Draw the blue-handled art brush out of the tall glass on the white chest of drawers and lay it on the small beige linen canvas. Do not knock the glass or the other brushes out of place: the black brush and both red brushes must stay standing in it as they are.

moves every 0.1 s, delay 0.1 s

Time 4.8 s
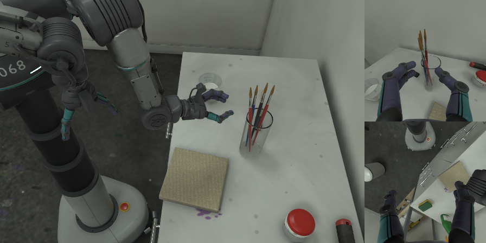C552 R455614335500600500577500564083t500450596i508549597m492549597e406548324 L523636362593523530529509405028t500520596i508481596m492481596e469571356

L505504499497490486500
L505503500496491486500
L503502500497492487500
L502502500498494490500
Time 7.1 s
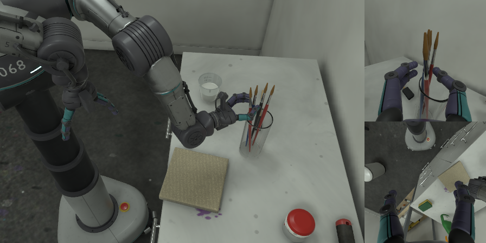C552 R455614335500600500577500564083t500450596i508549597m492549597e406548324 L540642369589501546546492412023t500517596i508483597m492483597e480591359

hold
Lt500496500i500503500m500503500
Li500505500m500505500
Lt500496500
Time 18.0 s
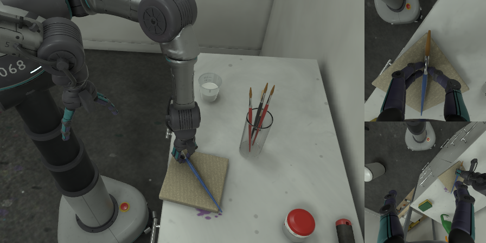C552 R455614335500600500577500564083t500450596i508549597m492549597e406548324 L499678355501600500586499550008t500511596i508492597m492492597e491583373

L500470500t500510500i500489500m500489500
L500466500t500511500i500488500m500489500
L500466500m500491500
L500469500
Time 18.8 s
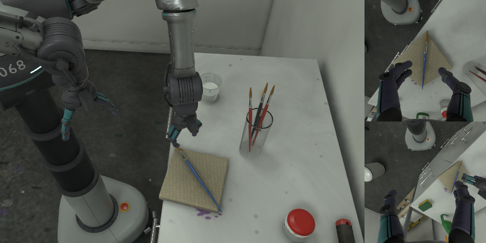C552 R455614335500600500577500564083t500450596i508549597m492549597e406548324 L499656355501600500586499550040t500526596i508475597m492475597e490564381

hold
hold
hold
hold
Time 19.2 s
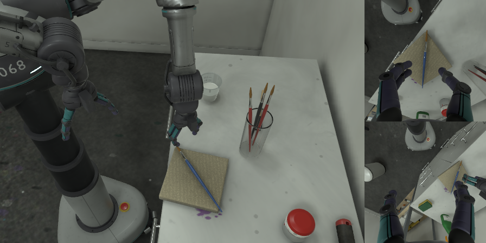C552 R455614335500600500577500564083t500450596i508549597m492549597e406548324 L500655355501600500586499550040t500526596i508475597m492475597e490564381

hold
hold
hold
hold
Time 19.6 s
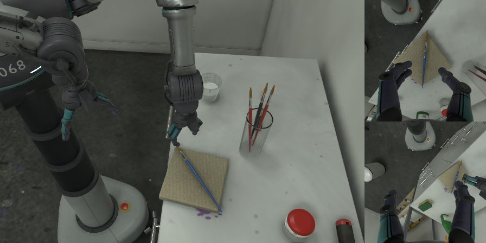C552 R455614335500600500577500564083t500450596i508549597m492549597e406548324 L500655355501600500586499550040t500526596i508475597m492475597e490564381

done
